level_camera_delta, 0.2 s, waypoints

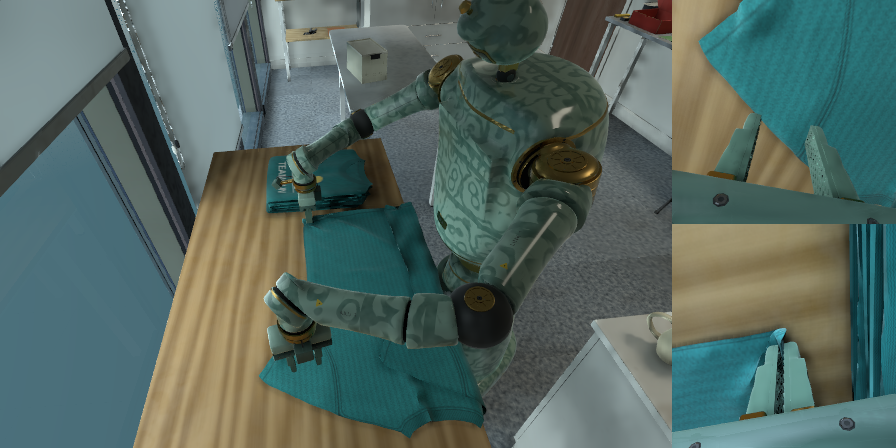R -119 793 896, 0 100 0, -12 0 99, 3. L -93 723 377, 1 100 -1, 96 -1 27, 41. Base. Camera 1617, -3 68 74, 100 4 0

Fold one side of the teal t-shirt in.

R500499500500497500501 L500500500 B505510488
